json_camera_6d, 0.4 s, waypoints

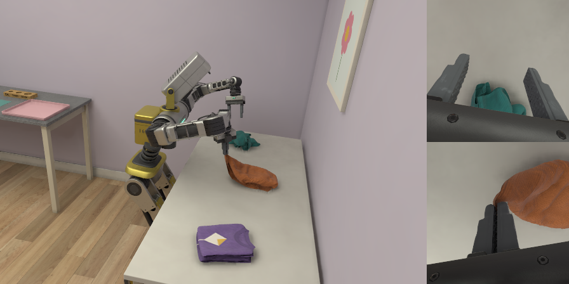R 64 54 1808, 5 90 43, 89 -23 39, 2. L 133 -157 2070, 0 100 -1, -91 0 42, 66. Base. Camera 1735, 8 -91 -41
{"right": {"position": [0.064, 0.054, 1.808], "rotation": [-0.452, -0.363, 0.815, 0.891, -0.232, 0.390], "gripper": 0.002}, "left": {"position": [0.133, -0.157, 2.070], "rotation": [-0.417, -0.007, -0.909, -0.909, -0.002, 0.417], "gripper": 0.066}, "base": [0.000, 0.000, 0.000]}

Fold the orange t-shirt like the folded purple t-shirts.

{"right": {"position": [-0.001, 0.097, 1.829], "rotation": [-0.413, -0.402, 0.817, 0.909, -0.126, 0.398], "gripper": 0.000}, "left": {"position": [0.133, -0.157, 2.070], "rotation": [-0.417, -0.007, -0.909, -0.909, -0.001, 0.417], "gripper": 0.066}, "base": [0.000, 0.000, 0.000]}
